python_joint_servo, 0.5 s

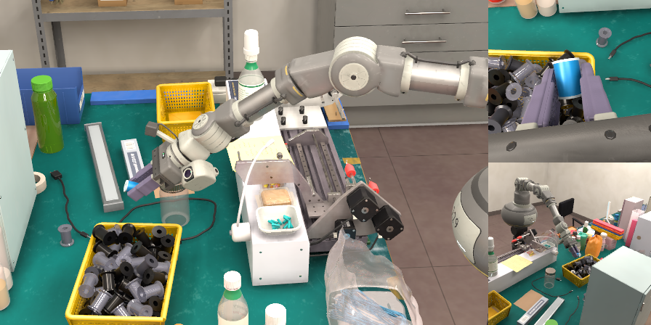R joints 15 79 2 49 72 9 90, 837 -171 217, 77 -4 -63, 6 -99 13, 27. Torso joints 263. Camera 666 1328 1205, -4 -85 -53, -100 5 -1
arm.servo_j([0.261, 1.374, 0.027, 0.849, 1.251, 0.150, 1.568])
arm.gripper.move(0.027)
torso.move(0.263)

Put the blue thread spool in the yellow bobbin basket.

arm.servo_j([0.046, 1.557, -0.374, 0.578, 1.205, 0.204, 2.093])
arm.gripper.move(0.022)
